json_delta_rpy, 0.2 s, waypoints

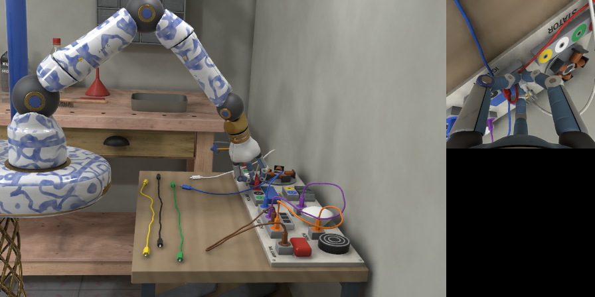R 596 247 47, 30 31 -90, 65 63 43, 5, tips 0 -8 142, 9 6 144, -11 7 145. Base. Camera 666 -1264 562, -10 96 -27, 99 13 6

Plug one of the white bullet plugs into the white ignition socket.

{"arm": {"position": {"x": -1.0, "y": 1.2, "z": -12.2}, "rotation": {"roll": 0.0, "pitch": 0.4, "yaw": 0.1}, "grip": 0.20, "thumb": {"thumb_x": 0.0, "thumb_y": 20.9, "thumb_z": -14.2}, "index": {"index_x": -31.7, "index_y": -19.1, "index_z": -28.7}, "middle": {"middle_x": 33.8, "middle_y": -20.4, "middle_z": -30.4}}, "base": {"forward": 0.1, "left": 0.0, "turn_left": 0.0}}
